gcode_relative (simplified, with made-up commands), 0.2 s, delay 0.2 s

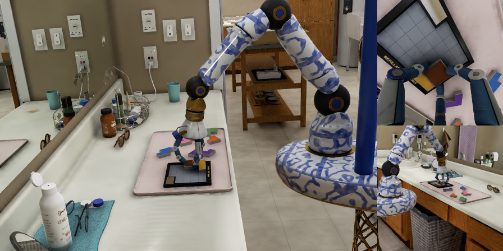R 463 252 33, 15 6 -99, 76 -64 8, 44, tips 0 -35 147, 19 11 144, -29 17 146. Base. Camera -143 1350 591, 45 -83 -33, -89 -46 -7

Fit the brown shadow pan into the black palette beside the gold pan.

G91 G1 X0.0 Y0.0 Z0.0 A0.0 B0.0 C0.0 S51.6
M100 (thumb) 0.0 -2.8 -0.7
M100 (index) 1.8 1.6 0.0
M100 (middle) -1.6 0.7 0.0
